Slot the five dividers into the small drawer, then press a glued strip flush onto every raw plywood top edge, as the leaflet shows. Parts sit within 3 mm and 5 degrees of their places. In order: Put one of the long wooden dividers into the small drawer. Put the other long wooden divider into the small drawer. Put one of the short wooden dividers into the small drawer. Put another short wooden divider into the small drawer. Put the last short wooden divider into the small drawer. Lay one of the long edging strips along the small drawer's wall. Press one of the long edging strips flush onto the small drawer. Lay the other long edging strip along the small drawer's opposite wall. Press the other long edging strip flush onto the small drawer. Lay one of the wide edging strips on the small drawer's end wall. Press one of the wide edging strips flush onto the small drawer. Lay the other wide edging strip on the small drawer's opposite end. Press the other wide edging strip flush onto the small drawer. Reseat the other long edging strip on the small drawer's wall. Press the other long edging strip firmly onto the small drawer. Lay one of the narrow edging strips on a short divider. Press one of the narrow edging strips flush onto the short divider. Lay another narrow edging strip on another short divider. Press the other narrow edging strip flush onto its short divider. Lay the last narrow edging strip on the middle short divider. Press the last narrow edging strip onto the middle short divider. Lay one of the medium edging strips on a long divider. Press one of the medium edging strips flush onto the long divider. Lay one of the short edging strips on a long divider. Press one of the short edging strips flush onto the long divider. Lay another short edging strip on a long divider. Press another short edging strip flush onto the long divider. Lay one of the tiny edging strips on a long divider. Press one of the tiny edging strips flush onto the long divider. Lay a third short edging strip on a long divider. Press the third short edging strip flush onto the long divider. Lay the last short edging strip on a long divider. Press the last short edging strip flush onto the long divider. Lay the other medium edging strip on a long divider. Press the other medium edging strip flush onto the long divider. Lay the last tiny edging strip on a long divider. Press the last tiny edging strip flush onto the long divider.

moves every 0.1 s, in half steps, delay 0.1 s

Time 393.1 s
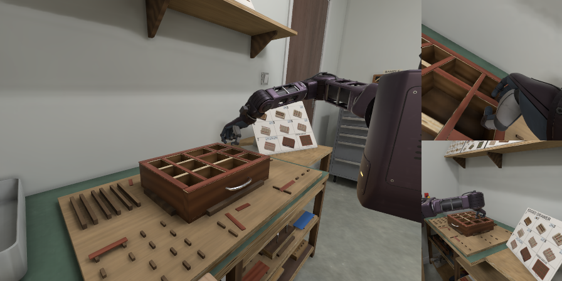C514 R519550429481597484435500576013t514521591i514557592m506536562r492534555l482532550e607496436

hold
hold
hold
R499500498
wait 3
B500500503
B501499511
B503498524
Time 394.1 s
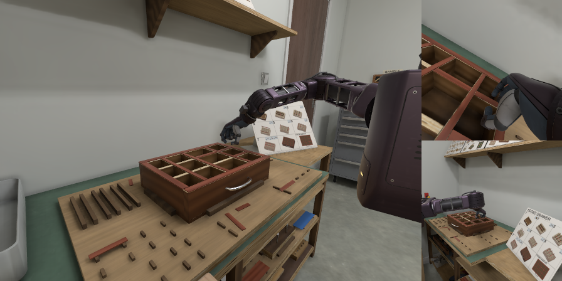C514 R518550429481597484434500576013t514521591i514557591m506536562r492534555l482532550e606496436

B505498538
B507497549
B508496559
B509496568
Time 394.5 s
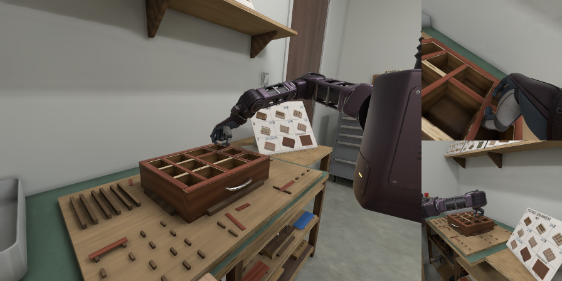C514 R507550422483597482427500569013t514521591i514557591m506536562r492534555l482532550e594496438

B509496574
B510496578
B510495580
B511495580
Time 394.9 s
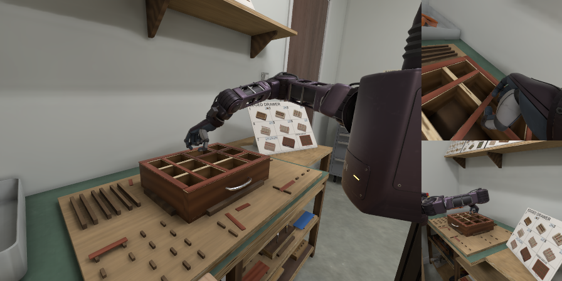C514 R482550402488597479413500550013t514521591i514557591m506536562r492534555l482532550e559496438

B510495578
B510496572
B508497565
B507497557
